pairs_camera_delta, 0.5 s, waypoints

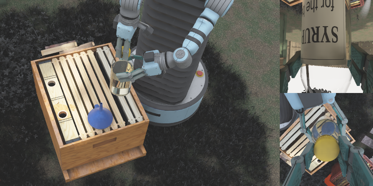R -53 -155 1342, -12 57 81, -33 75 -58, 42. L -65 -94 1429, -95 14 29, -5 82 -57, 76. Camera 1909, 12 -57 -82

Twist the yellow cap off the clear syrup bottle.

R: position x=+1 y=-3 z=-2 rotation rx=+0.6 ry=+0.1 rz=+0.1 grip=-10 | L: position x=+0 y=-1 z=-1 rotation rx=-0.3 ry=+0.4 rz=-0.3 grip=+24
